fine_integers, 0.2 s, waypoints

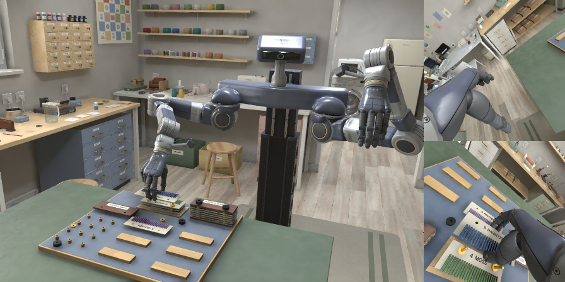R 470 -316 930, 0 0 -100, 100 -1 0, 54, tips 15 12 125, 24 82 126, 6 82 125, -10 42 58, -22 41 52. L 442 322 1212, 0 0 -100, -100 0 0, 96, tips 15 12 123, 21 -106 124, 4 -106 125, -13 -107 122, -28 -104 102. Base. Camera 1509 270 1482, -90 -34 -29, -36 93 3
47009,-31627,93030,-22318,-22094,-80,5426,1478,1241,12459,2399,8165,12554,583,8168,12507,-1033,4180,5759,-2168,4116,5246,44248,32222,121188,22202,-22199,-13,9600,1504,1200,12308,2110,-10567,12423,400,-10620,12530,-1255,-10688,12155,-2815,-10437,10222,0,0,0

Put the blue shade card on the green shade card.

47115,-31643,92978,-22313,-22082,-23,3933,1491,1955,12423,2376,7813,12544,579,7820,12441,-1050,4199,5742,-2119,4076,5273,44306,32242,121152,22196,-22192,-11,9600,1504,1200,12308,2110,-10567,12423,400,-10620,12530,-1255,-10688,12155,-2815,-10437,10222,-1,-3,-1
